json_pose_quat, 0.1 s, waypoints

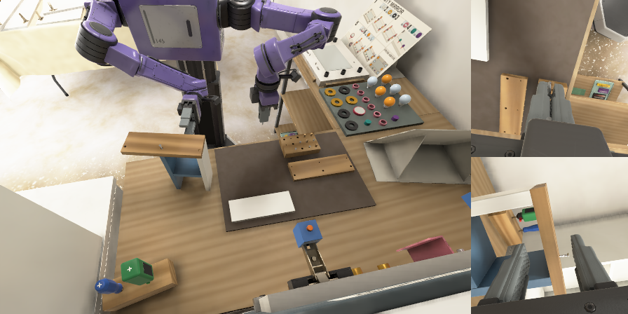R 477 85 238, 100 -1 0, 0 0 100, 50. L 429 337 263, 0 0 -100, -97 -23 0, 6. Base. Camera 953 288 799, -56 -5 -83, -6 100 -2
{"right": {"position": [0.477, 0.085, 0.238], "rotation": [0.503, 0.502, 0.497, 0.498], "gripper": 0.050}, "left": {"position": [0.429, 0.337, 0.263], "rotation": [0.000, 0.786, -0.619, -0.002], "gripper": 0.006}, "base": [0.000, 0.000, 0.000]}

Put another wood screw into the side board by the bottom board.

{"right": {"position": [0.477, 0.085, 0.239], "rotation": [0.500, 0.503, 0.499, 0.498]}, "left": {"position": [0.454, 0.298, 0.290], "rotation": [-0.001, 0.783, -0.622, -0.001], "gripper": 0.000}}
